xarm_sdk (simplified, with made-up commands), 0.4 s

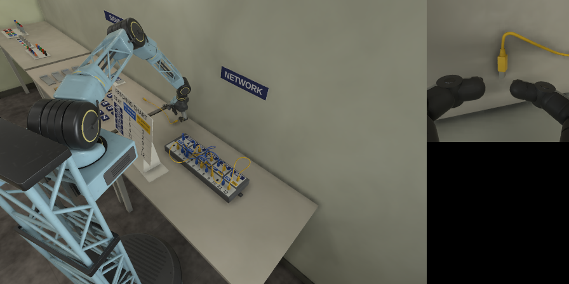R 847 135 61, 11 23 -97, 39 88 25, 27, tips 0 -26 158, 30 122 160, 0 24 160, -30 125 157. Base. Camera -250 -558 1050, 68 26 -69, 41 -91 6
arm.set_servo_cartesian([847.4, 135.0, 60.9, 165.4, 0.3, 156.0])
arm.set_gripper_position(150)
arm.move_thumb(0.0, -26.4, 157.8)
arm.move_index(30.3, 121.7, 159.7)
arm.move_middle(0.0, 23.8, 159.8)
arm.move_ring(-30.3, 124.7, 156.9)
base.move(0.0, 0.0, 0.0)

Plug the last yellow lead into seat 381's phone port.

arm.set_servo_cartesian([847.4, 159.9, 56.1, 180.0, 0.8, 155.7])
arm.set_gripper_position(151)
arm.move_thumb(0.0, -26.2, 157.8)
arm.move_index(30.3, 125.4, 156.1)
arm.move_middle(0.0, 24.6, 160.0)
arm.move_ring(-30.3, 124.3, 157.5)
